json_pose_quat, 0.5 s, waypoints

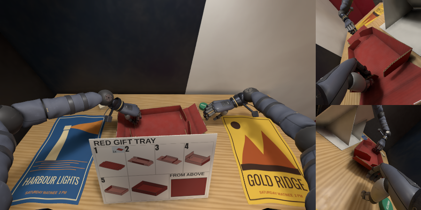R 544 -308 847, -2 26 -97, -8 96 26, 40, tips 15 19 124, 21 74 125, 4 75 125, -12 75 122, -27 77 110. L 524 132 841, 1 0 -100, -12 99 0, 0, tips 16 -40 123, 21 -53 126, 5 -52 125, -14 -59 123, -27 -59 110. Base. Head 0 49. Camera 128 0 1440, 66 0 -75, 0 -100 0
{"right": {"position": [0.544, -0.308, 0.847], "rotation": [0.004, 0.042, -0.990, -0.132], "gripper": 0.040, "thumb": [0.015, 0.019, 0.124], "index": [0.021, 0.074, 0.125], "middle": [0.004, 0.075, 0.125], "ring": [-0.012, 0.075, 0.122], "little": [-0.027, 0.077, 0.110]}, "left": {"position": [0.524, 0.132, 0.841], "rotation": [0.003, -0.060, 0.998, 0.000], "gripper": 0.000, "thumb": [0.016, -0.040, 0.123], "index": [0.021, -0.053, 0.126], "middle": [0.005, -0.052, 0.125], "ring": [-0.014, -0.059, 0.123], "little": [-0.027, -0.059, 0.110]}, "base": [0.000, 0.000, 0.000], "head": [-0.001, 0.852]}

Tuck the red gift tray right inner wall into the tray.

{"right": {"position": [0.543, -0.280, 0.850], "rotation": [0.005, 0.048, -0.990, -0.132], "gripper": 0.041, "index": [0.021, 0.074, 0.126], "little": [-0.027, 0.076, 0.110]}, "left": {"position": [0.524, 0.132, 0.839], "rotation": [0.001, -0.060, 0.998, 0.001], "thumb": [0.017, -0.058, 0.115], "index": [0.020, -0.041, 0.121], "middle": [0.005, -0.047, 0.123], "ring": [-0.014, -0.060, 0.123], "little": [-0.027, -0.058, 0.110]}, "head": [-0.001, 0.855]}
